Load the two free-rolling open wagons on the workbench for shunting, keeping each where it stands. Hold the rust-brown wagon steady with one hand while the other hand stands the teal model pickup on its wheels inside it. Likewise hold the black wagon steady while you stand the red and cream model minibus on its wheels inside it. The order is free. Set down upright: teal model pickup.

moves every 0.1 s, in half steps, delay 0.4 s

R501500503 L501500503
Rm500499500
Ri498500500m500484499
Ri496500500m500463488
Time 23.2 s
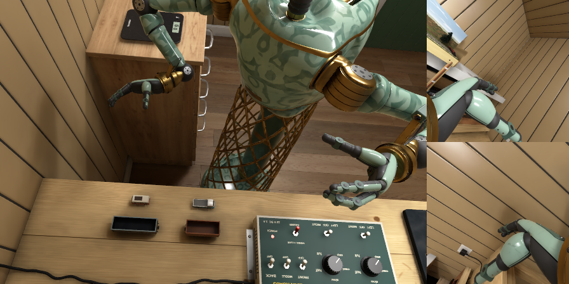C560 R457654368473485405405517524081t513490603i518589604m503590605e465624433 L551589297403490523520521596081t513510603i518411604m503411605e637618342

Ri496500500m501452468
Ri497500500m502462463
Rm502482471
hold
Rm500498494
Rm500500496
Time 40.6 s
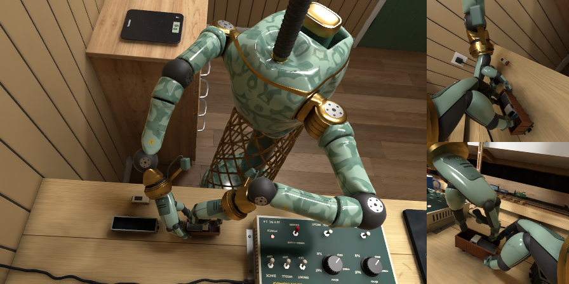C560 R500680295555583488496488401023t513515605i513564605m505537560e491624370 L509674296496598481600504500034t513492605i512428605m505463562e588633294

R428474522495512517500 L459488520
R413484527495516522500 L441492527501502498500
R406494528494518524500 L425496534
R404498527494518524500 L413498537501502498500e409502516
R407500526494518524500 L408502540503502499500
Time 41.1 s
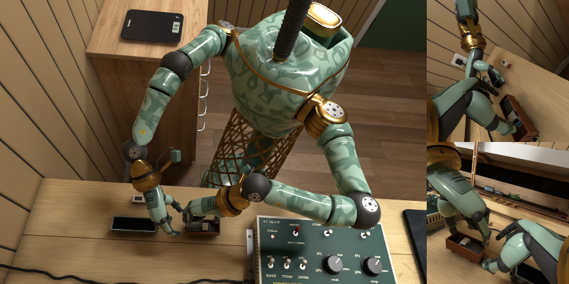C560 R493673296552584487495488401031t513510605i513569605m505537562e489619373 L507672297497598481600503500041t513498605i512425605m505463562e584631294

R409502525494518524500e474516515 L407508541503502499500
R421506523495518522500e473520513 L417514537
R435508521497514518500 L432522533500502500500
R452508517498510514500 L451524523
R469506513498508510500 L470520514
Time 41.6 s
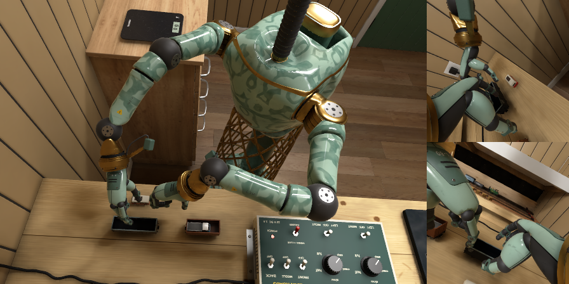C560 R464670302529593475482480404032t513509605i513570605m505537562e483616378 L484671306500599483600500498041t513498605i512425605m505463562e561629298

R485504509 L488514508501502503500
R498502506499502502500 L498506504
L504500502
hold
hold
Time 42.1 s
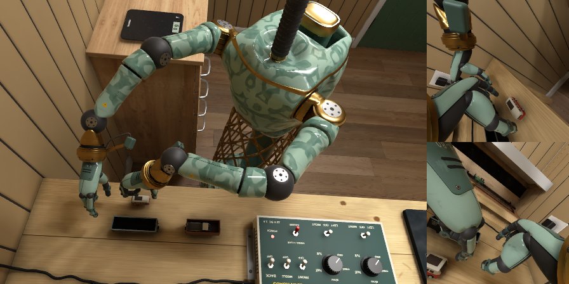C560 R446672306511595470474474407032t513509605i513570605m505537562e478619381 L467676313501599483600499497041t513498605i512425605m505463562e545632307

hold
R507500505
R509500504 L506500500
hold
L506498500
hold
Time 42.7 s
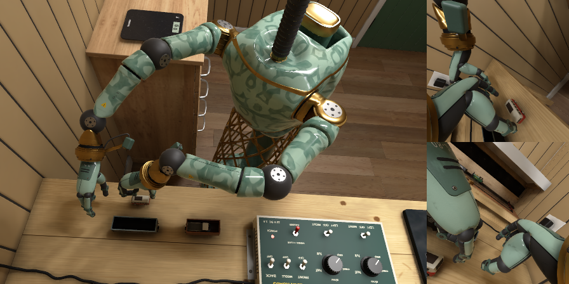C560 R445673306510595470473473407032t513509605i513570605m505537562e478620381 L466677314500599484600500496041t513498605i512425605m505463562e544632308

hold
L503510503
L503522503
L503526503
L505526504
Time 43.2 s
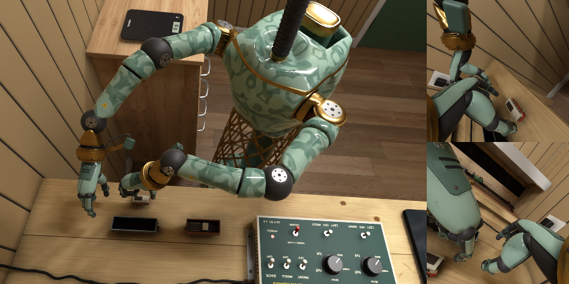C560 R445673306510595470473473407032t513509605i513570605m505537562e478620381 L467676313500599484600500496041t513498605i512425605m505463562e544632307

L505522504e495524502
L504518502
L504514502
L504512502
L506508502
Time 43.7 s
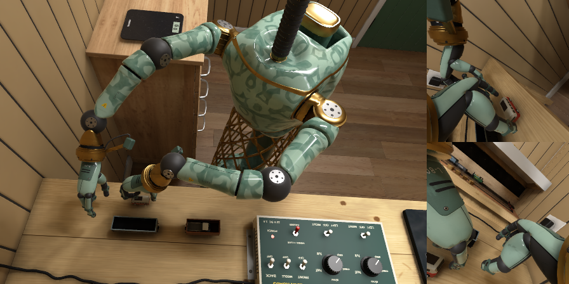C560 R445673306510595470473473407032t513509605i513570605m505537562e478620381 L466681313500599484600500496041t513498605i512425605m505463562e544634307

hold
hold
Lt500497500i501505500
Lt500490500i501512500
Lt500490500
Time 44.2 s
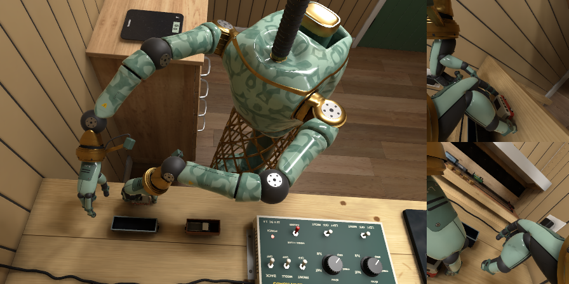C560 R445673306510595470473473407032t513509605i513570605m505537562e478620381 L466685313500599484600500496041t513498605i512425605m505463562e544637307

Lt500491500i500505500
Lt500502500
Lt500501500i500503500m500500498
Lt500501500i500505500m500500497
L504498502t500498500i500504500
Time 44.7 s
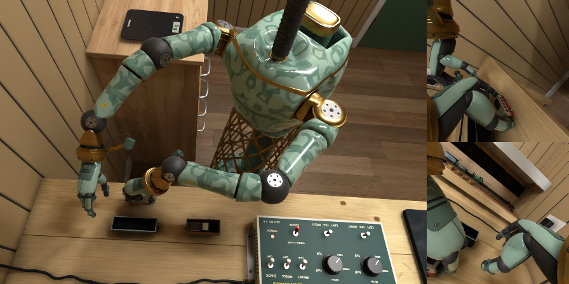C560 R445673306510595470473473407032t513509605i513570605m505537562e478620381 L467685313500599484600500496030t513491605i513433605m505463562e544637307

L504494502t500496500m500500498
L503488503
L503482503m500500499
L504474502m500500499
R507500505 L504468502
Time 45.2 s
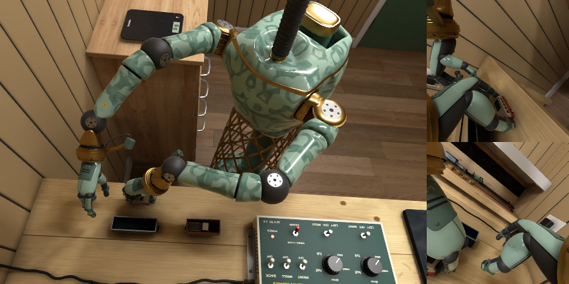C560 R445673306510595470473473407032t513509605i513570605m505537562e478620381 L466685313500599484600500496031t513493605i513435605m505463560e544637307

R512502498 L504462500
R520504489 L506456492
R531506478 L505466472
R538510472 L507480453
R538516472 L509492447
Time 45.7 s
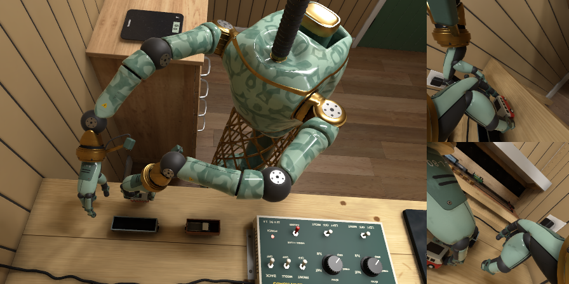C560 R445673306510595470473473407032t513509605i513570605m505537562e478620381 L466679313500599484600500496031t513492605i513435606m505463558e544634307

R533520479 L508498449
R524522490 L506500459
R515520500 L506500470
R511518505 L504506484
R510514506 L504510495
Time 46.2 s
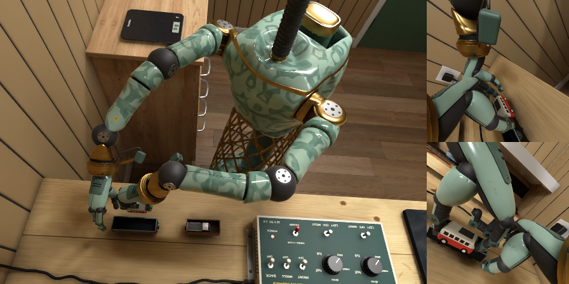C560 R453676298510595470473473407032t513509605i513570605m505537562e482623376 L467672302500599484600500496031t513492605i513435606m505463558e546631306

R508508508 L504506502
hold
hold
Rt500504500i500496500
Rt500512500i500489500
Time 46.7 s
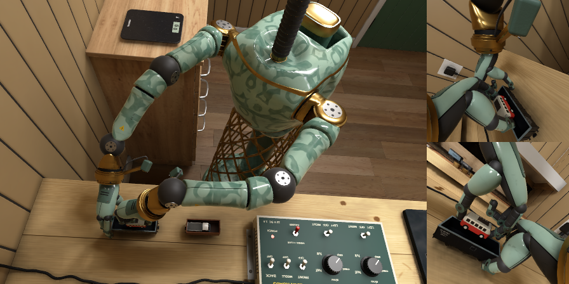C560 R455681296510595470473473407032t513509605i513570605m505537562e484626375 L467674296500599484600500496031t513492605i513435606m505463558e546632306

Rt500504500i500496500m500500499
Rt500502500i500498500m500500501
Rt500499500i500498500
Rt500504499i500495499m500500499
Rm500500497
Rt500502500i500499500m500500499
Rt500503500i500497500
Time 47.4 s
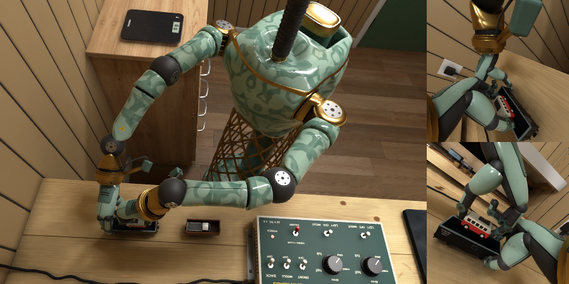C560 R455681296510595470473473407024t512515605i513564606m505537562e483627375 L467674296500599484600500496031t513492605i513435606m505463558e546632306

Rm500500499
hold
Rt500504499i500496499m500500498
Rt501504499m500500498
hold
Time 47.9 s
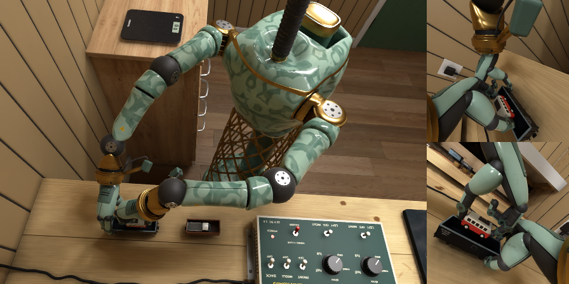C560 R455681296510595470473473407022t512515604i513562605m505537561e483627375 L467674296500599484600500496031t513492605i513435606m505463558e546632306

hold
hold
hold
R504500510
L506500507
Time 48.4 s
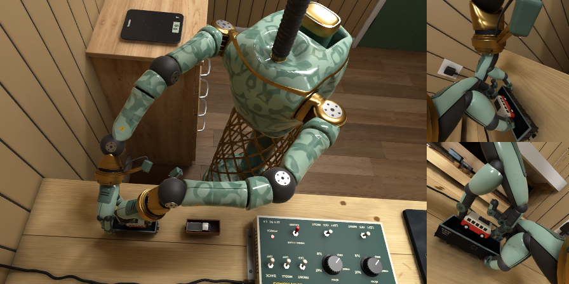C560 R455681296510595470473473407021t513516604i513561605m505537559e483627375 L467674296500599484600500496031t513492605i513435606m505463558e546632306

hold
hold
hold
L501506503500504500500
Rt499504500 L499512502502506501500
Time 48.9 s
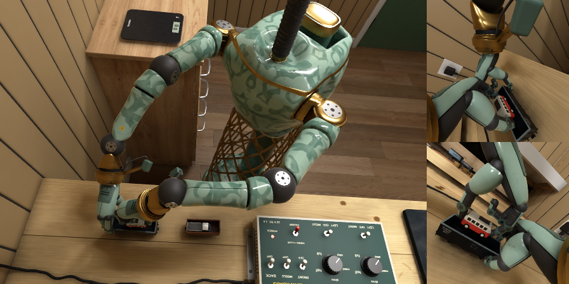C560 R455681296510595470473473407021t513516604i512561605m505537558e483626375 L467674296500599484600500496031t513492605i513435606m505463558e546632306

L501520503502504501500
L505524504500502500500e491524505
R505498509 L505522504
L505520504
L505514504
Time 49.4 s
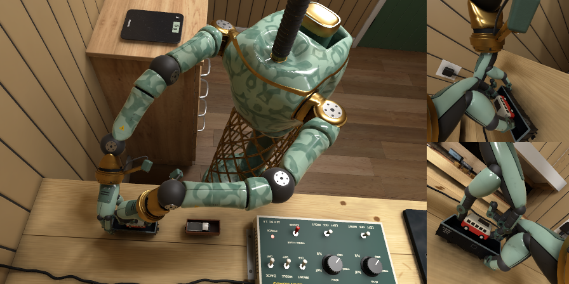C560 R455681296510595470473473407021t513516604i512561605m505537558e483626375 L467675296499599485600500494031t513492605i513435606m505463558e545633306

L505510504
hold
hold
hold
Lt500498500i500502500
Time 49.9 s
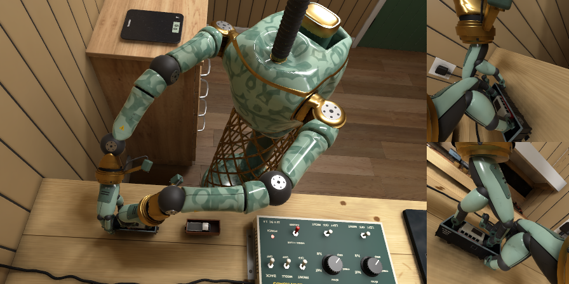C560 R455681296510595470473473407020t512516605i512561605m505537558e483626375 L467680296499599485600500493031t513492605i513435606m505463558e545637306

Lt501500500i500501500
Lt500502500i500498500
Lt500503500i500497500
hold
Li500496500m500500501
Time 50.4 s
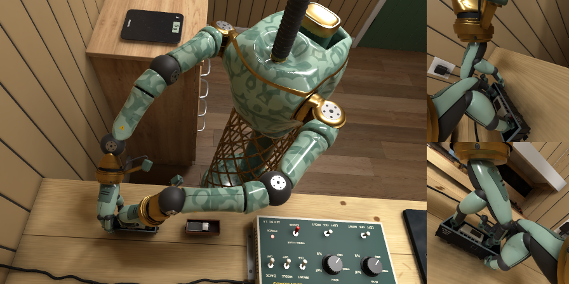C560 R455681296510595470473473407020t512516605i512561605m505537558e483626375 L467681296499599485600500493031t513492605i513435606m505463558e545637306

L504496506t500499500i500496500m500500502
L504490506t500498500m500500503
L505484504m500500503
L505478504
Rt500502500i501498500 L510470506
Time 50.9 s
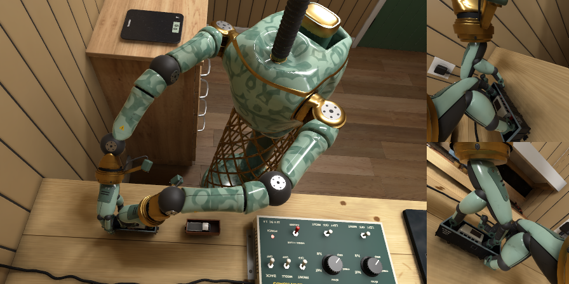C560 R455681296510595470473473407020t512516605i512561605m505537558e483626375 L467681296499599485600500493035t513495605i513431606m505463558e545637306

Rt500499500i500499500 L519460512
Rt500498500i500502500 L530452517
Rt500497500i500503500 L545446523e530478480
R502496510t500496500i500504500 L555446529e540480477
R500488511t500494500i500507500m500500501 L559448531e541480480
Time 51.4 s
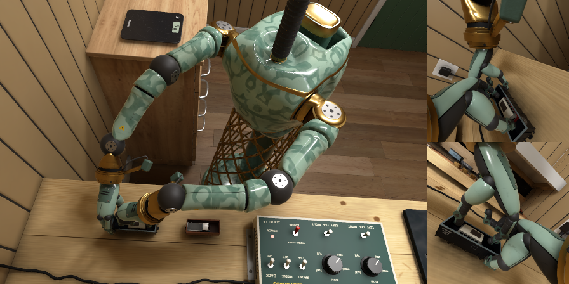C560 R455681296510595470473473407021t512516605i513561605m505537558e483626375 L467676296499599485600500493035t513493605i513428606m505463562e546634306

R498478514m500500502 L555456529
R497468518m500500503 L546464525
R500456526i500502500m500500503 L535472521
R512444540e496440531 L524482516
R523440555 L513490510
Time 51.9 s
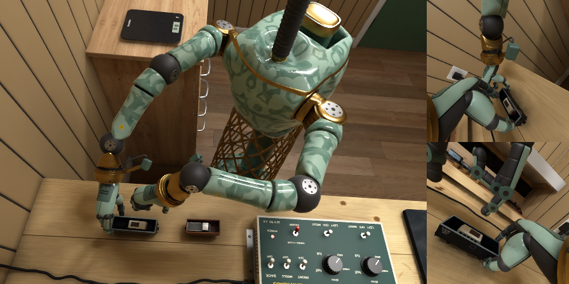C560 R455680297510595470473473407027t512512605i513565605m505537558e483625375 L479662301498599484600501493035t513493605i513428606m505463562e557627300

R531440565 L506496507
R535446567
R532456559500500500500
R525468545
R516478530
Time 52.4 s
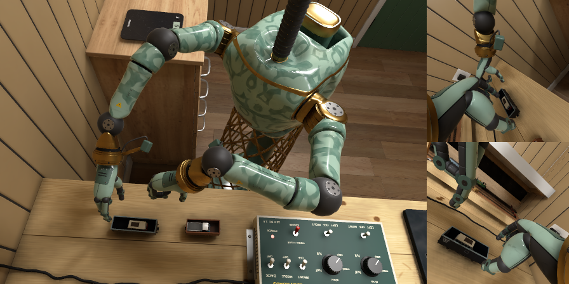C560 R457667304510595469473473407032t512508605i512569605m505537562e483610383 L487655305499599485600500493035t513493605i513428606m505463562e564623298

R509488519
hold
hold
hold
hold
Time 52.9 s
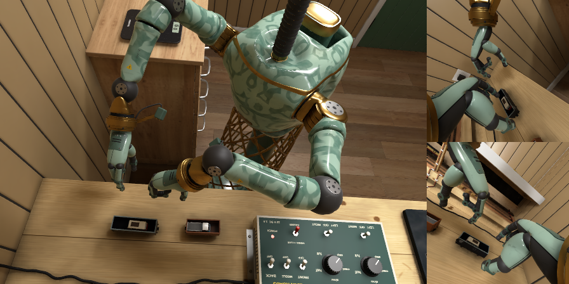C560 R464655317509595469473472408033t512508605i512569605m505537562e485596396 L487655306499599485600500493035t513493605i513428606m505463562e563624298

hold
L501498503
L499498502
hold
hold
hold
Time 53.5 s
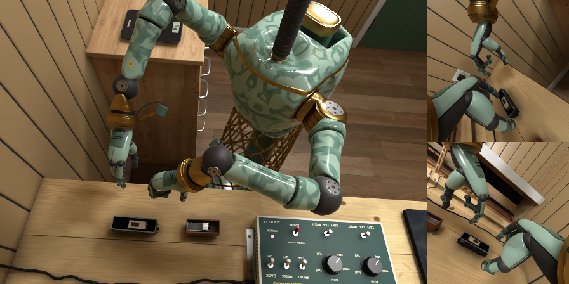C560 R464655318510595469473473408033t512508605i512569605m505537562e486595397 L487655306499599485600500493035t513493605i513428606m505463562e564624298

hold
hold
hold
hold
hold
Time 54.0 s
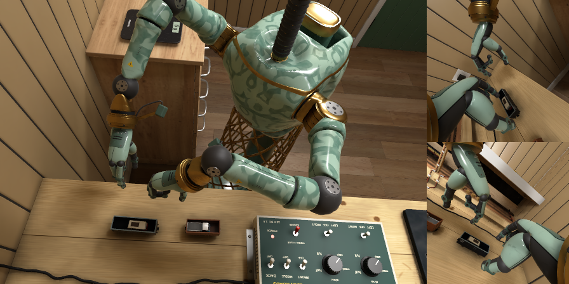C560 R464655318510595469473473408033t512508605i512569605m505537562e486595397 L487655306499599485600500493035t513493605i513428606m505463562e563623298

hold
hold
hold
hold
hold
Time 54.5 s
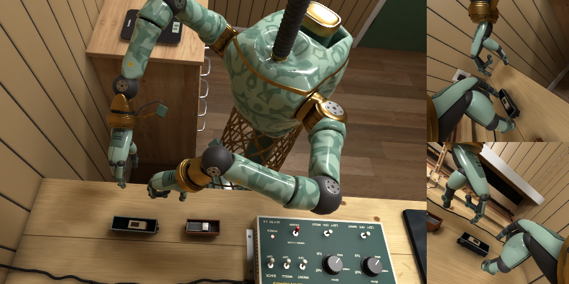C560 R464655318510595469473473408033t512508605i512569605m505537562e486595397 L487655306499599485600500493035t513493605i513428606m505463562e563623298

done
